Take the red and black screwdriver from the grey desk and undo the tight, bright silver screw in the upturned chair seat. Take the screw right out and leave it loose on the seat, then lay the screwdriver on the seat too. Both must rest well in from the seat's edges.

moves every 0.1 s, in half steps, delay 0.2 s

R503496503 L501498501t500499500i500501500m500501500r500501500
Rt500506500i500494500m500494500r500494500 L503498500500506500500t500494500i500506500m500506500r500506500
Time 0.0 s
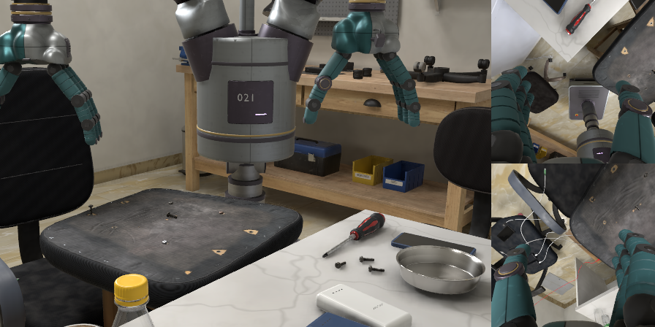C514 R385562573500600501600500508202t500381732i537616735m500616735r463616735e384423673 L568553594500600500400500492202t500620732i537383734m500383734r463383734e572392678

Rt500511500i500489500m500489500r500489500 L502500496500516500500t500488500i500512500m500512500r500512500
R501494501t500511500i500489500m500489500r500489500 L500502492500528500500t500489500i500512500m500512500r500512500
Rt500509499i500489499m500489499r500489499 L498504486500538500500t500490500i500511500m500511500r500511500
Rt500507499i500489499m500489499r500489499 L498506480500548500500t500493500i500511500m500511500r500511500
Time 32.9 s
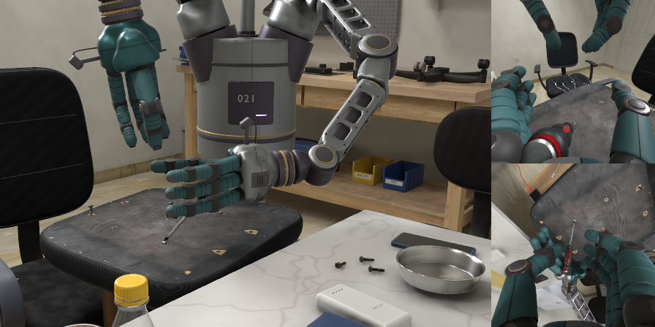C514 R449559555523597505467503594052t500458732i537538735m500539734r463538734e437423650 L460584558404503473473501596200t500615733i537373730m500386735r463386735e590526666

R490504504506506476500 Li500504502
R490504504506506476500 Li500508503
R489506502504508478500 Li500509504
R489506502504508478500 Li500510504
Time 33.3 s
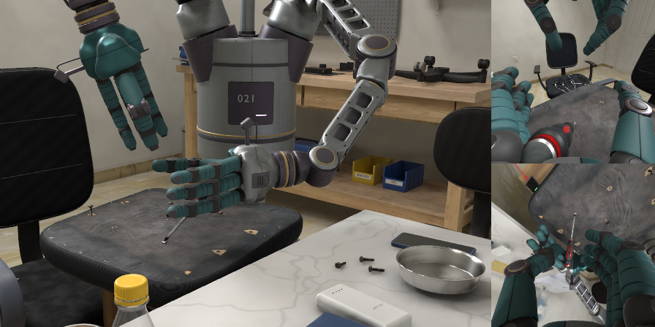C514 R447560555539592508472504596053t500458732i537539735m500539734r463539734e427431648 L460584557404502473473501596202t500620732i537369729m500384735r463383734e590526666

R490504504504508478500 Lt500499500i500508504
R489504502504508478500 Li500507503
R490506504504508478500 Li500506502
R490508504504508478500 Li500504502
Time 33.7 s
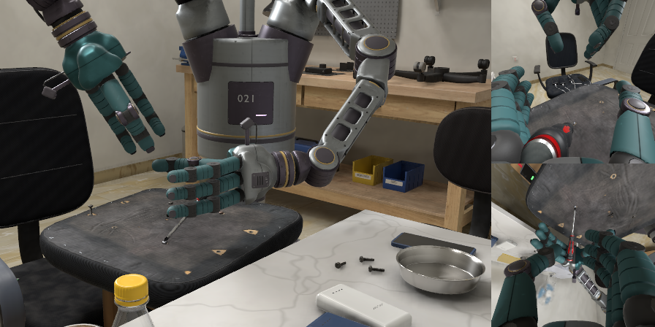C514 R445561555553584508479504598053t500458732i537539735m500539734r463539734e418440648 L460584557404502473473501596202t500620732i537380733m500384735r463383734e590526666

R491506505504508478500 Li500503501
R490506504504508478500 Li500501501
R491506502504508478500
R491506502505508479500
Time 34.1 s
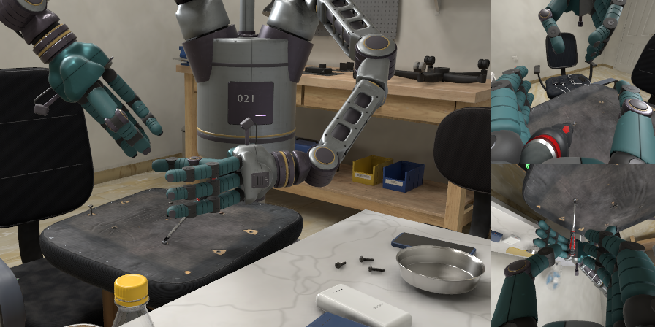C514 R443563555566575507485503599053t500458732i537539735m500539734r463539734e410451648 L460584557404502473473501596202t500619732i537385735m500384735r463383734e590526666

R496504504505506482500 Li500499499
R497504505504504486500
R500500503500502492500
Li500498499
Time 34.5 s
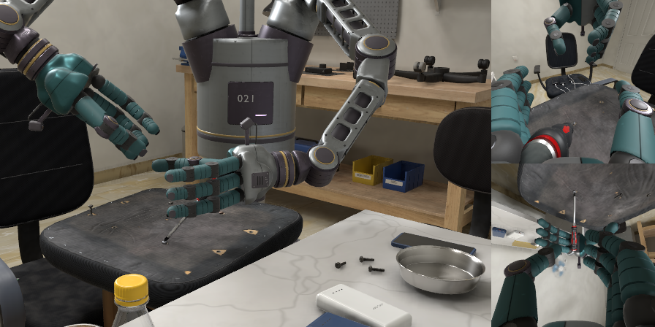C514 R441564556577564507490501600053t500458732i537539735m500539734r463539734e406463648 L460584557404502473473501596202t500619732i537385735m500384735r463383734e590526666

R503496503
hold
Li500499500
hold
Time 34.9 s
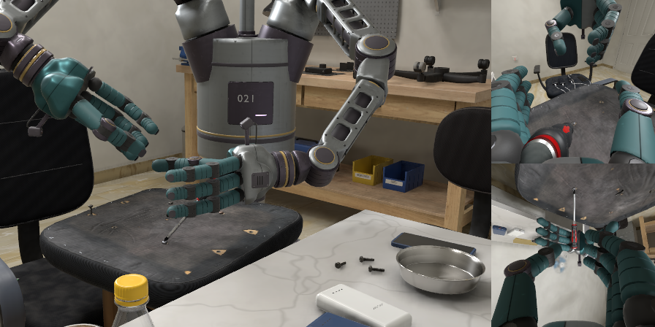C514 R441564556578563507491501600053t500458732i537539735m500539734r463539734e405465648 L460584557404502473473501596202t500619732i537383734m500384735r463383734e590526666

L493500504
hold
hold
hold
hold
hold
hold
Li500501500
hold
hold
hold
hold
Li500499500
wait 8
R504496504 Li500501501
hold
hold
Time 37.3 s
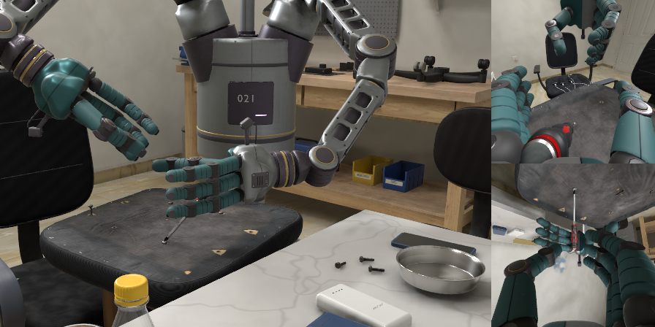C514 R441564556578563507491501600053t500458732i537539735m500539734r463539734e405465648 L460584557404502473473501596202t500619732i537383735m500384735r463383734e590526666

hold
R511502506t500504500i500496500m500496500r500496500
R522512507t500506498i500496499m500497499r500497499 Li500500499
R535520509499500501500t500502500i500498500m500499500r500499500
R541526509t500504499i500498499m500498500r500499500
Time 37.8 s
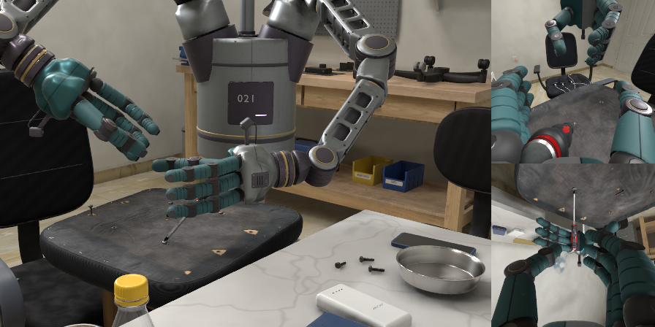C514 R443565556578562507490501600050t500460732i537537735m500538734r463537734e406464648 L460584557404503473473501596202t500619732i537384735m500384735r463383734e589526666

R546528510500500503500t500510498i500495499m500495499r500495499
R546530510500500503500t500500501i500499500m500501500r500501500 Li500499500
R548528508t500505499i500497500m500497500r500497500
R545530508500502503500t500496502i500502501m500501501r500501501 Li500499500
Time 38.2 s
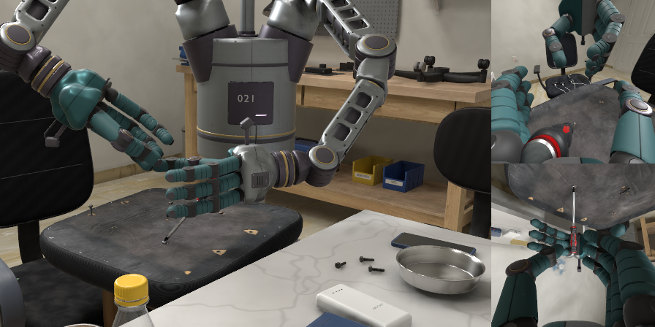C514 R452572557577563507490501600040t500466730i537533734m500534734r463534734e409462647 L460584557404502473473501596202t500619732i537384735m500384735r463383734e589526666

R545530508t500497501
R544530507499500501500
R541528507
R537526505
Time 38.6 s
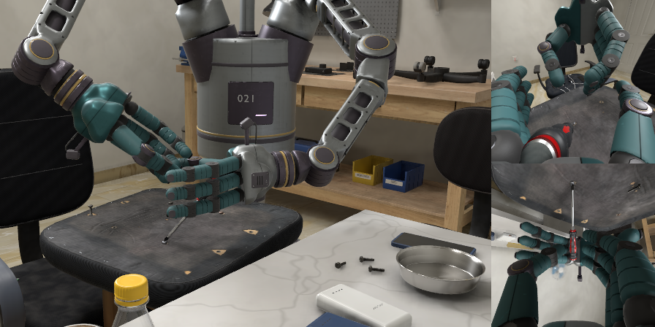C514 R462579559577564506491501600042t500464732i537534735m500535734r463535734e412462646 L460584557404502473473501596202t500619732i537383734m500384735r463383734e589526666

R529522506
R524516506
R520510504
R517508504
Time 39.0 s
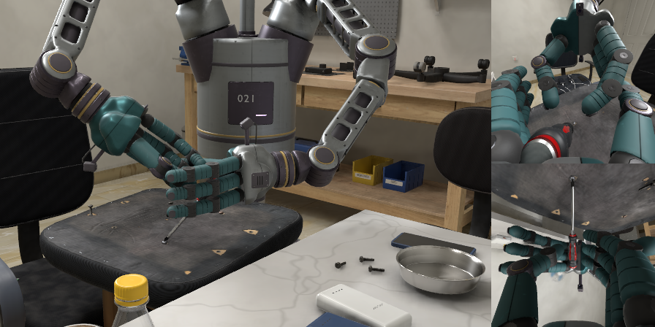C514 R469586559577564506490502600043t500463732i537534735m500535734r463535734e415465645 L460584557404502473473501596202t500619732i537383734m500384735r463383734e590526666

R515508502 Li500501500
R515510502
R517510504
R517510504
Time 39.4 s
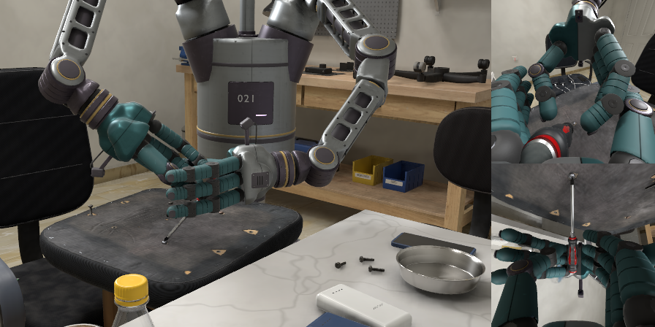C514 R472588559577564506490502600043t500463732i537534735m500535734r463535734e416466644 L460584557404502473473501596202t500619732i537383735m500384735r463383734e589526666

R517508504
R514508504
R510506505 L493498504i500499500
hold
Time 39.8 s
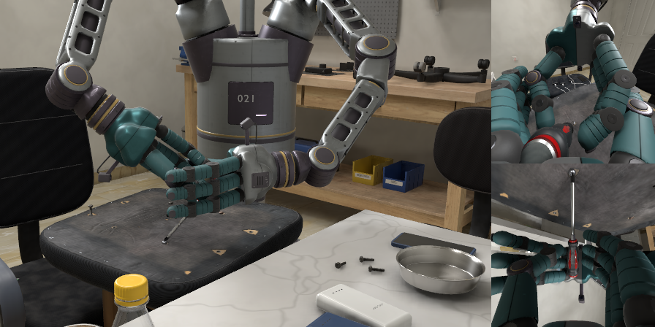C514 R476591560577564507490501600043t500463732i537534735m500535734r463534734e418467643 L460584558404502473473501596202t500619732i537384735m500384735r463383734e589526666

Rr500502500
hold
Rt500503500i500497500m500497500r500499501
R503500503t500505500i500495500m500495500r500497501 Lt500501501
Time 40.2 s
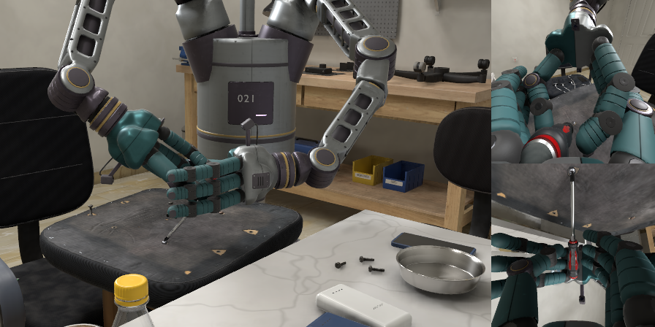C514 R476591560577564507490501600043t500463732i537534735m500535734r463533734e418468643 L460584558404501473473501596202t500619732i537383735m500384735r463383734e589527666

Ri500495500r500497501
Rt500505500i500495500m500495500r500495500 Lt500500501
Rt500505500i500495500m500495500r500495500
Rt500505500i500495500m500495500r500495500
Rt500505500i500495500m500495500r500501500 Lt500499500
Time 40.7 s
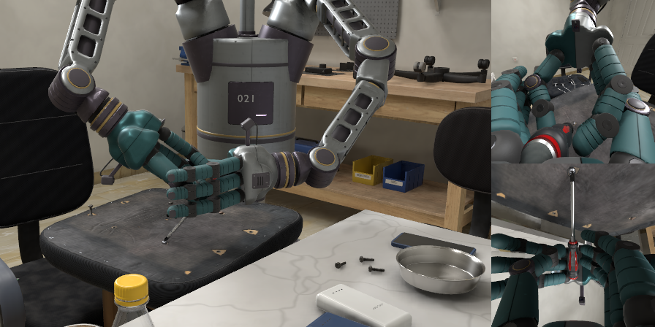C514 R476592560577564507490501600032t500469732i537529735m500529734r463528734e418468643 L460584558404502473473501596202t500621732i537383735m500384735r463383734e589526666

Rt500505500i500495500m500495500r500501500
Rt500505500i500495500m500495500
Rt500500501i500495500m500495500 Lt500499499i500501500
Rt500499500i500495500m500499500
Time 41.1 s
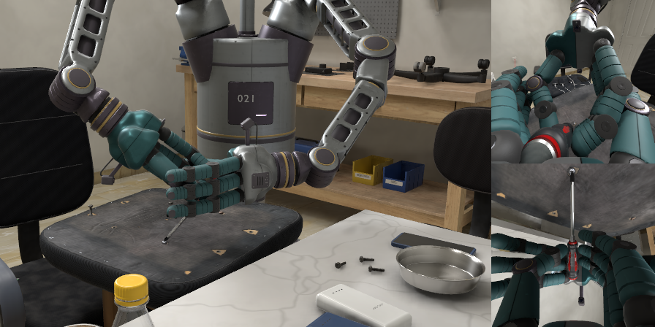C514 R476592560577564506490502600021t500474732i537523735m500523735r463527735e418467643 L460584558404502474474501596202t500619732i537383735m500384735r463383734e589526666

Ri500495500 Lt500500499
Ri500495500m500501500
Ri500495500 Lt500501500i500499500
Ri500495500
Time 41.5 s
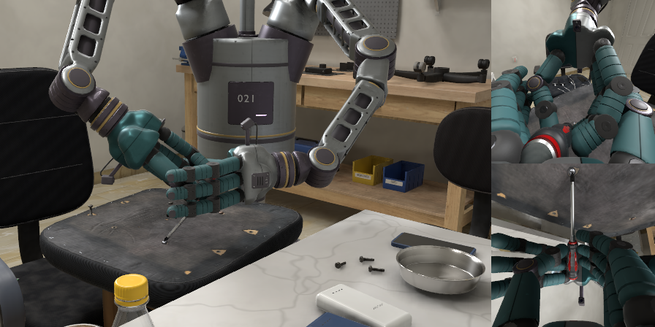C514 R476592560577564506491502600020t500473732i537517735m500522735r463527735e418467643 L460584557404502473473501596202t500618732i537384735m500384735r463383734e589526666

Rt500504499i500498499m500497499r500498500 L493500504
Rt500511496i500496497m500494498r500495498
Rt500517494i500492496m500491497r500492498
Rt500517493i500491496m500491497r500491497
Rm500491497
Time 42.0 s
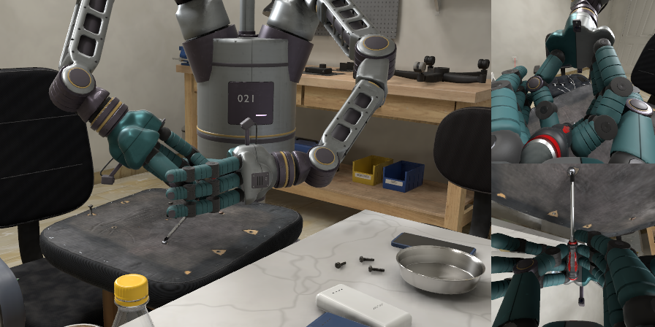C514 R477592560577564506490502600017t500476731i537514734m500521734r463525734e418467643 L460584557404502473473501596202t500619732i537383735m500384735r463383734e589526666

hold
Ri500491496
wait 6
R499496501 L496496504t500494500m500506500r500506500
L503492506t500488500m500511500r500511500
L522492510t500488500m500512500r500512500
L546490515t500490500m500511500r500511500
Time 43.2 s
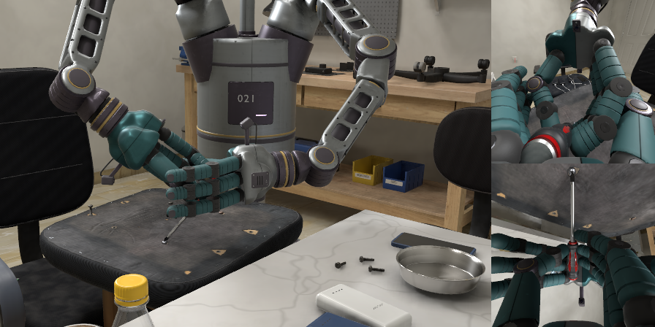C514 R476592560577564506490502600016t500476731i537514734m500521734r463525734e418468643 L460584558404502474474501596200t500616732i537383735m500388735r463387735e590526666

L574490523t500493500m500511500r500511500
L593488527t500494500m500499500r500511500
L602488530t500495500r500511500
L603486529500502500500t500495500r500511500
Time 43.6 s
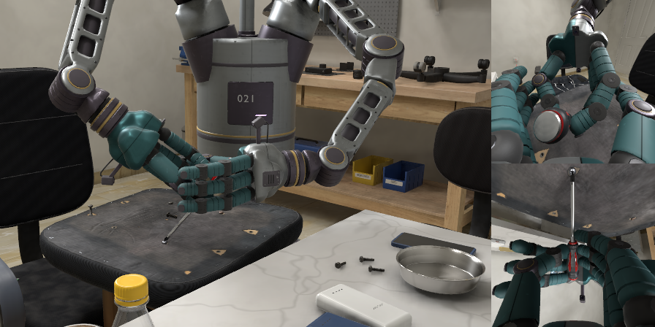C514 R476592560577564506490502600016t500476731i537514734m500521734r463525734e418467643 L471583561404501473473500596174t500603732i537383735m500401735r463402735e602525671

L600482531505502490500t500495500r500511500
R500494503 L597476531510502481500t500494500r500511500
R504484504496498504500 L582468526513502470500t500495500r500511500e573386504
R507472505491494505500 L562468522516504461500t500495499r500511500e555368496
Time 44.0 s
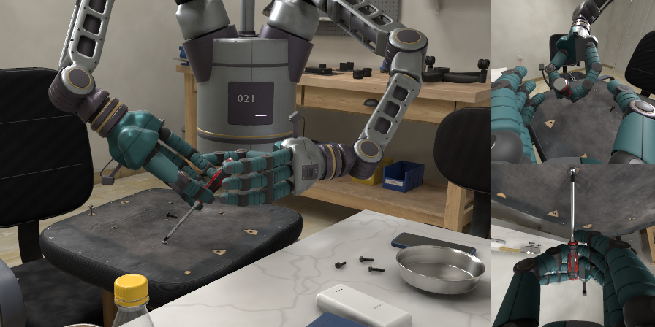C514 R477592560577564506490502600016t500476731i537514734m500521734r463525734e418468643 L493581567404506471471499596173t500597732i537383735m500396735r463416735e621514678

R508468509480480510500 L549466518518502457500t500496499r500512500e532352482
R504476513462464518500 L546468515520502456500t500496500r500512500e510340475
R505482514452452521500 L544468517520502456500t500496500r500512500e489334470
R501490516451446523500 L543470515518502454500t500496500r500512500e466330468
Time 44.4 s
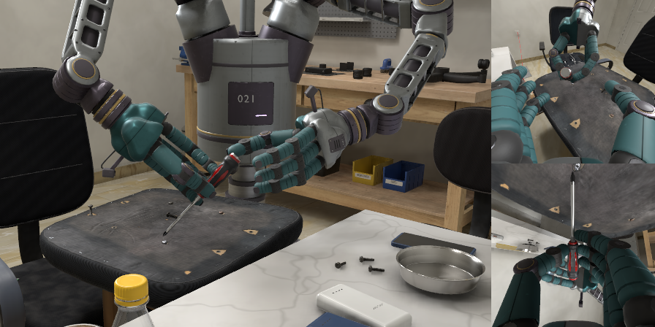C514 R477588561572569506480513597016t500476731i537514734m500521734r463525734e419456644 L506576572410535472469495595167t500591732i537383735m500396735r463430735e632484678

R498494515455442524500i500492498m500490497r500490497 L542474514518502451500t500496500r500512500e443334463
R495498515456440526500 L540480512520500450500t500496500r500512500e412328458
R498496515459436526500i500498500m500488496 L538480512519498449500t500496500r500512500e390334458
R498502518460432527500 L536484513517496447500t500496500r500511500e378356462
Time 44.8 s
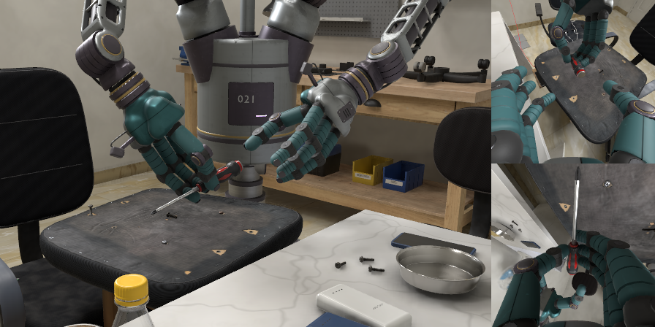C514 R477588564557582505440538570015t500479730i537509732m500522735r463524734e424442646 L516573575427565478465492593164t500587732i537383735m500396735r463444735e624449673

R498500518464430529500 L538488512519496446500t500496500r500506500e367380465
R499500517468428531500 L538490512519494443500t500495500r500504500e362404465
R499504517473426530500 L536492511519494443500e363430467
R499506517477424531500 L535492509517494444500t500496500e363450467
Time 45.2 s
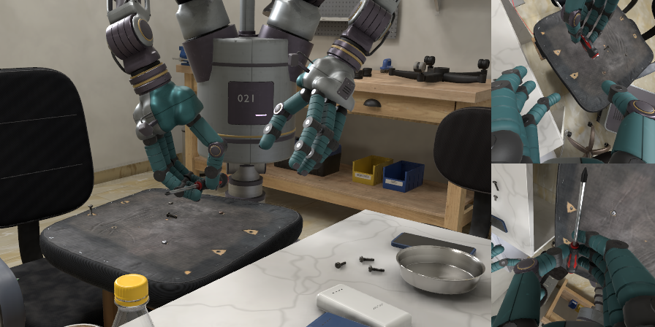C514 R475589567537593502408536517015t500479730i537509733m500522735r463524734e432431647 L525573579454588486458492591159t500583732i537383735m500396735r463455735e602424668

R498508518481422533500t500512496m500487495r500491497 L533494510517496447500t500496500e363468467
R499508517485422532500 L525492507511496455500t500496500e380482470
R499510517488422529500 L518492505508498466500t500496500
R498514518493420525500 L510496505503500479500
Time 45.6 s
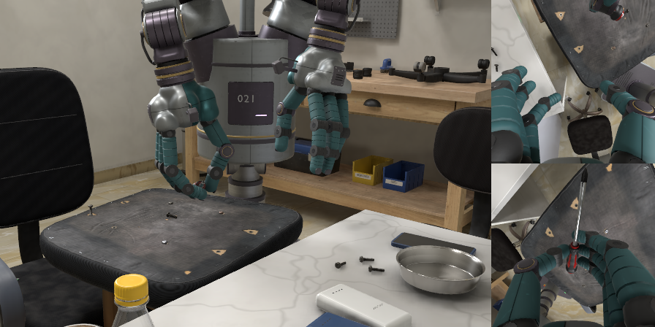C514 R474592570516599500411514457015t500479730i537509733m500521735r463524734e444426648 L534573581488599497452496588155t500579732i537383735m500396735r463457735e579416663

R498514518496418522500e529516493 Lt500497500
R495516518498418515500e506520492 L500494500499500496500
R493518519501418510500e491522492 Lt500498500
R492518518503418506500
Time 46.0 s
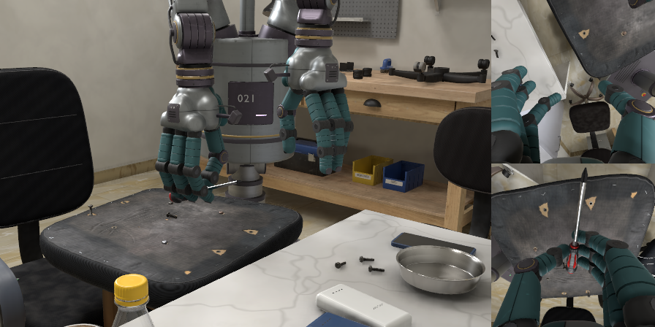C514 R473595573499600498453498412015t500478731i537509733m500521735r463523734e449426647 L537573582499600500451500587152t500576732i537383735m500396735r463457735e572415662

R492520518503418503500 L499496501
R493526517504420502500 Lt500507500i500502500m500502500r500502499
R493532517504426502500 Lt500497500i500507502m500507501r500507498
R495534512501446501500 L501498501t500504500i500505500m500505500r500501500
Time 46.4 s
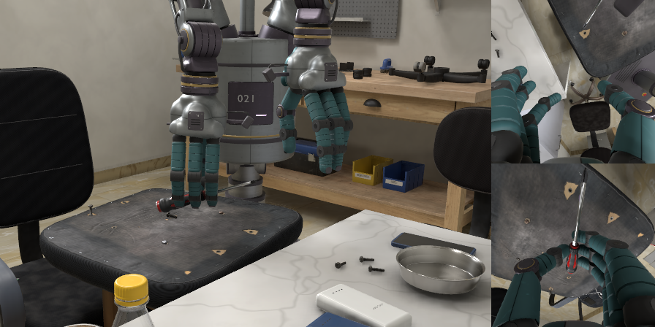C514 R471600576497600498514499401015t500478731i537509733m500521735r463523734e443430646 L536572582500600499451500587151t500575732i537383735m500396735r463457735e572415662

R495532507500470500500 Lt500497500i500509500m500509500r500498501
R500526506499488499500i500500501m500486495 Lt500498500i500509499m500510499
R500518503 Lt500497500i500510499m500511500
R499506501 Lt500496500i500510499m500511500
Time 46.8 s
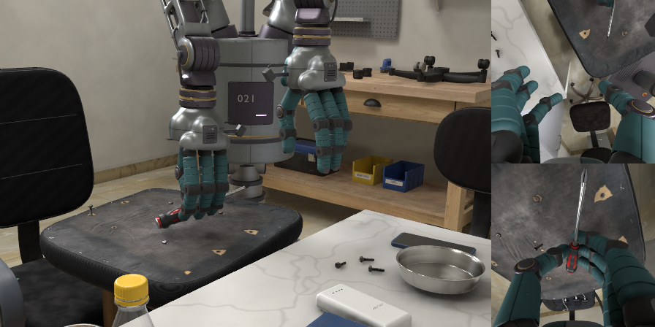C514 R470609578497600499549501413015t500478731i537509733m500521735r463523734e440436644 L536572582500600499451501587144t500576732i537393735m500404735r463458735e572415662

Ri500495497 Lt500496500i500511500m500512500
Lt500496500i500512500m500512500
Lt500495500i500512500m500512500
Lt500494500i500512500m500512500
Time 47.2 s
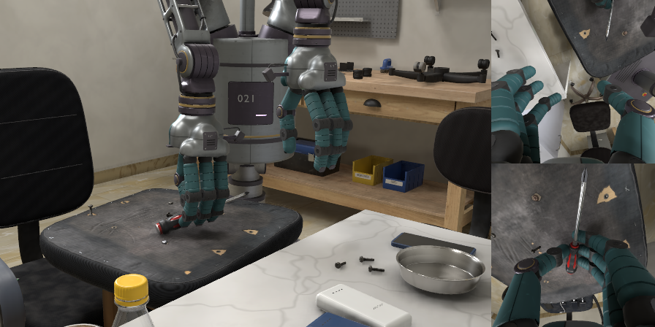C514 R470611578497600498549500413015t500478731i537509733m500521735r463523734e440437644 L536572582500600499451501587125t500572732i537406735m500419735r463457735e572415662

R501500501 Lt500489500i500512500m500512500
R501504501i500498499r500492497 Lt500489500i500512500m500512500
R500506503 Lt500488500i500512500m500512500
R500496503500502500500 Lt500488500i500512500m500512500
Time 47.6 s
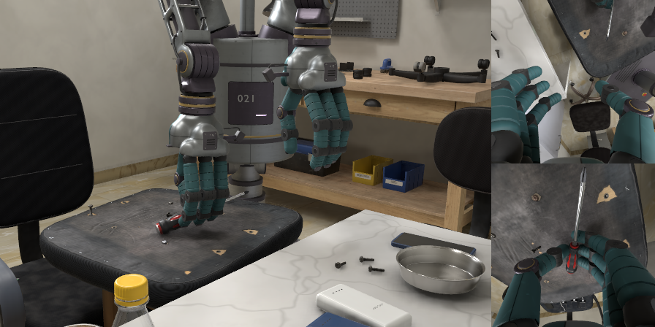C514 R470611578497600498548500412014t500478731i537508733m500521735r463523734e441437644 L536572582500600499451500587103t500564732i537421735m500433735r463457735e572415662

Lt500488500i500512500m500512500
R499496501501500499500 Lt500490500i500512500m500512500
Lt500495500i500512500m500511500
Lt500496500i500512500m500505500
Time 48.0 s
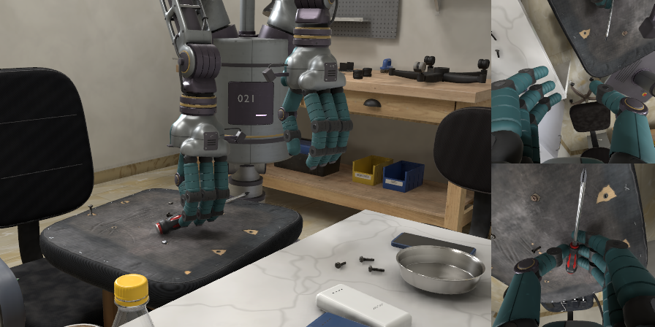C514 R470611578496600498548500412015t500478731i537509733m500521734r463523733e441437644 L536572582500600499451500587075t500551732i537436735m500447735r463457735e572415662

Li500512500m500504500
Li500512500
Ri500505499 Lt500492498i500502499m500505499r500504499
Lt500499500i500502500m500501500r500500499
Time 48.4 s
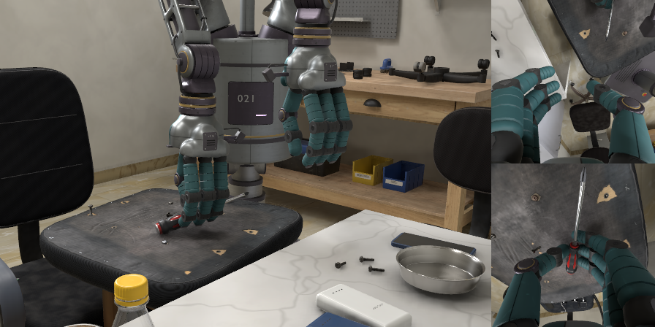C514 R470611578497600498548500412015t500478731i537509733m500521735r463523733e441437644 L536572582500600499451500587062t500546732i537452735m500456735r463457735e571415662

Li500503500r500499500
Ri500505499
Ri500506500 Lt500502500
Ri500507501
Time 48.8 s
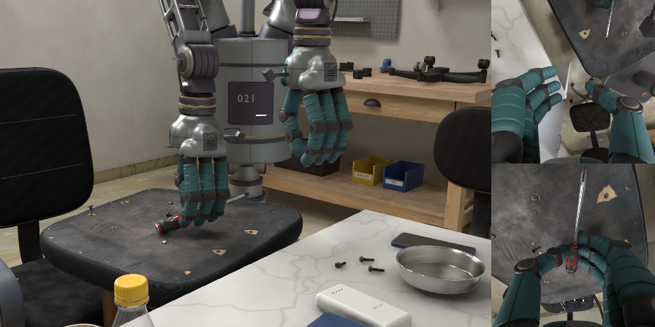C514 R470611578497600498548500412015t500478731i537513732m500521735r463523733e441437644 L536572582500600499451500587059t500544732i537454734m500457735r463458734e571415662

Ri500509502 Li500501500
hold
hold
hold
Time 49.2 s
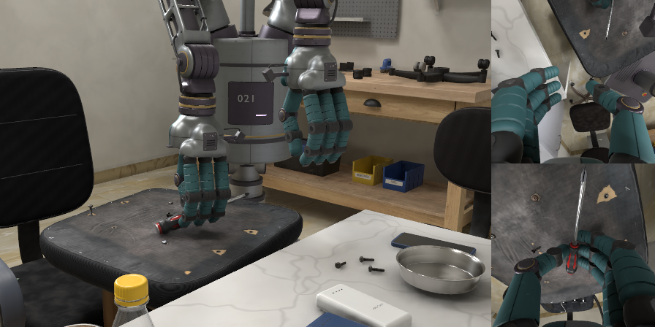C514 R470611578497600498548500412015t500478731i537523733m500521735r463523733e440437644 L536572582500600499451501587060t500545732i537457734m500457735r463457735e572415662

R500498503
R500502503500498500500
R500506503
R500510500
R497512500
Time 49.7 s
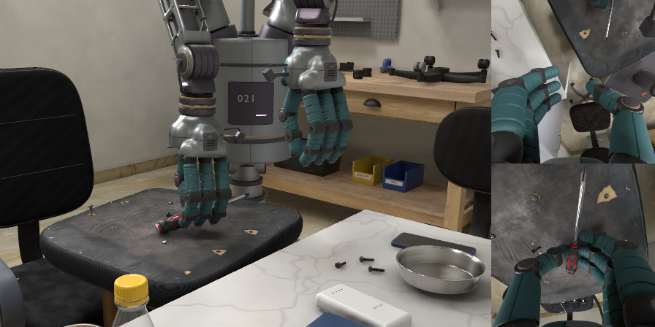C514 R471611578497600498549500413015t500478731i537525733m500521735r463523733e441438644 L536572582500600499451501587060t500546732i537457734m500457735r463457735e572415662

R497512500
R497512503501498499500
R499512501
R497510503
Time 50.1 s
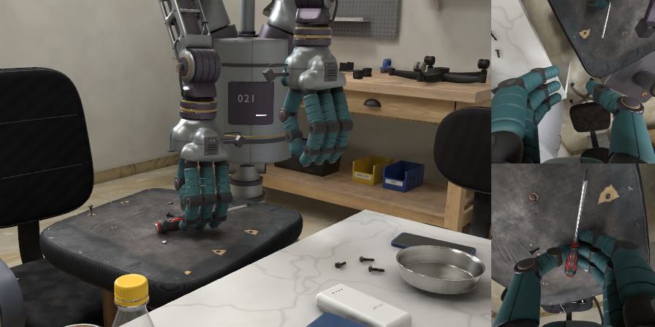C514 R471614578496600498549500413015t500478731i537525733m500521735r463522732e442440643 L537572582500600499451501587060t500546732i537457734m500457735r463457735e572415662

R497506503
R499496501500502500500i500509502m500491497
Ri500510502
Ri500509502
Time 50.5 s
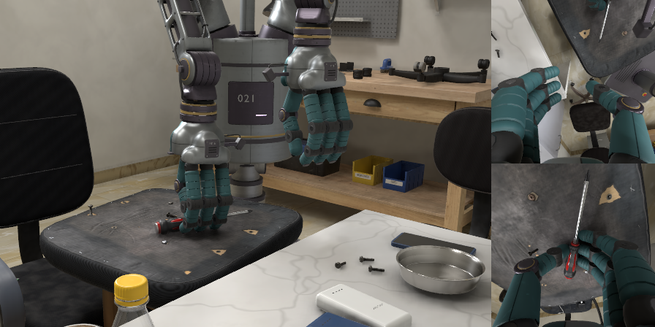C514 R471614578496600498549500413015t500478731i537526734m500522735r463522733e442440643 L536572582500600499451501587060t500546732i537457734m500457735r463457735e572415662

Ri500508501
Ri500509502
Ri500509502
R497502503502498496500t500506498i500503501m500495499r500496499
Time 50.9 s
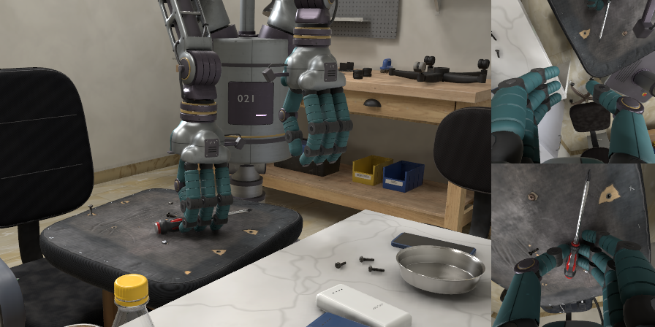C514 R471614578496600498549500413015t500479731i537534735m500522735r463523733e442440643 L536572582500600499451501587060t500546732i537457734m500457735r463457735e572415662

R497504503503498492500t500499500i500497500m500499500r500499500
R497504503503498492500i500497499m500501500r500501500
R497504503t500498500i500498499m500501499r500502500
Rt500498500i500501500m500503500r500503500
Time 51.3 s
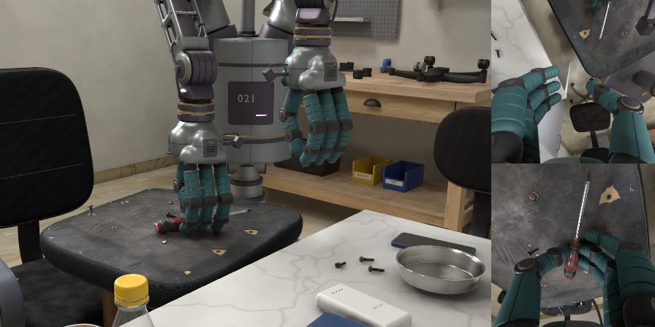C514 R470614578500600499550500414017t500477731i537535735m500523736r463523733e437442643 L537572582500600499451501587060t500546732i537457734m500457735r463457735e572415662

R500502503t500498500i500503500m500504500r500503500
R500488503t500487500i500509500m500514500r500509500
R500464503t500479501i500513500m500518500r500514501
R493434501500504500500t500483501i500510500m500515500r500511501
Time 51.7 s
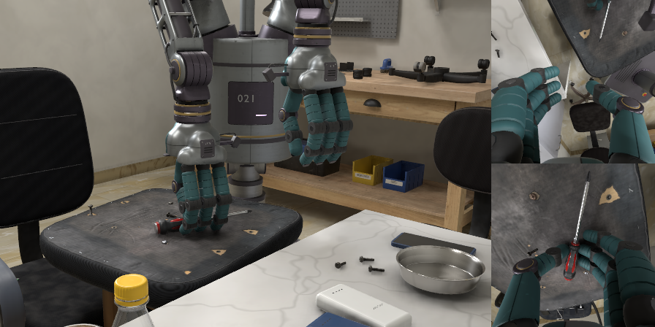C514 R470615578501600500551499414021t500476731i537536735m500525735r463526733e436442643 L536572582500600499451501587060t500546732i537457734m500457735r463457735e571415662

R482408500500510500500t500491501i500504500m500506500
R458406498503520500500t500498500i500498500m500501500r500502501
R430420493503532500500i500496500m500498500
R408438491504542499500i500495500 L493500501
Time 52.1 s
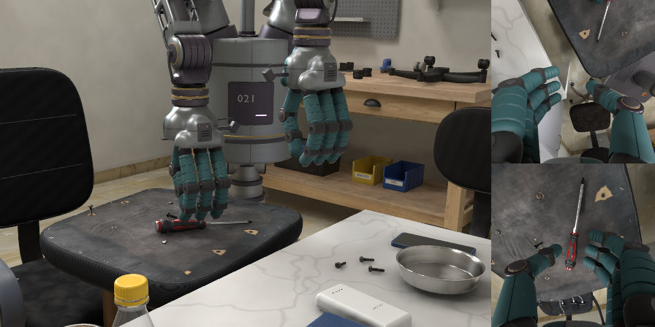C514 R467600578501600499546498411055t500458732i537546735m500541735r463538734e433428648 L536572582500600500451500587060t500546732i537457734m500457735r463457735e571415662

R400448490504546499500i500495500 L480504499500502500500
R397452490503548500500i500496500 L466508498500506500500
R396454491503550500500 L453512499500506500500
R397454490501548499500e455494516 L441518499499508499500
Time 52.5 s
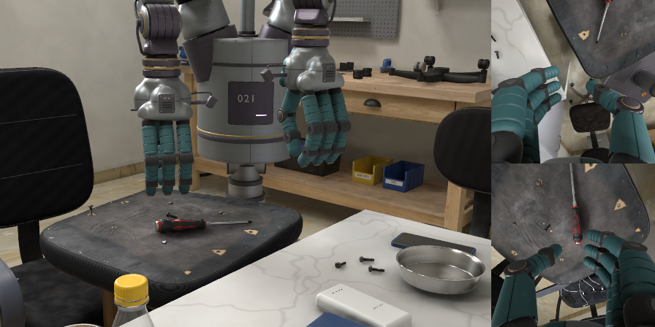C514 R448588575501600500516499401053t500458732i537541735m500539735r463539735e423421654 L534573581500600500452500588060t500546732i537457734m500457735r463457735e569416661

R397452490500548500500e458494516 L427522496497510500500
R397454490501548501500 L415528495497510500500
R400454490501548501500 L408532493499510501500
R401454492501546501500 L407536495499510501500
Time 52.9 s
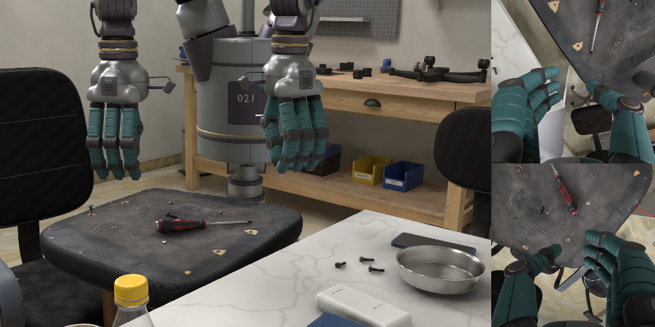C514 R426578573501600499479500402052t500458732i537539735m500539735r463539735e414417659 L520578580500600500457500590060t500546732i537457734m500457735r463457735e560422657

R403454490501546501500 L408542493497508500500
R413458492501540501500 L410544495497506500500e436562479
R432468493500532500500 L411548493
R459478496500520503500 L417550494
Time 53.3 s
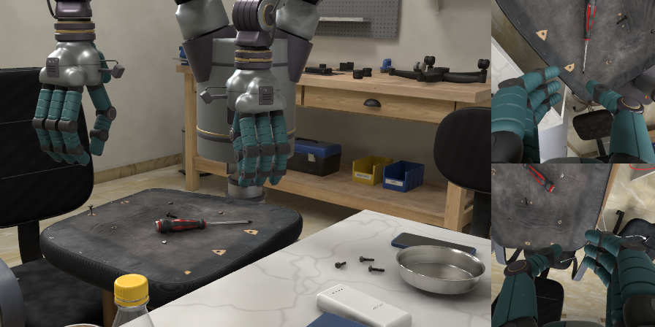C514 R404569571501600500446501416052t500458732i537539735m500539735r463539735e409415662 L499587578501600501463500593060t500546732i537457734m500457735r463457735e545433652

R484488501500508503500 L422548494
R501494501 L432540496
L445534498
L458526498
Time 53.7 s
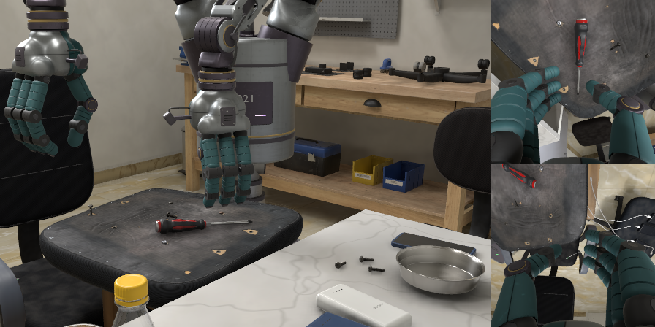C514 R396566570502600500435501424052t500458732i537539735m500539735r463539735e407415663 L481598577501600502464499593060t500546732i537457734m500457735r463457735e531447650

L470518497
R501496504 L483508499
L494502500
hold
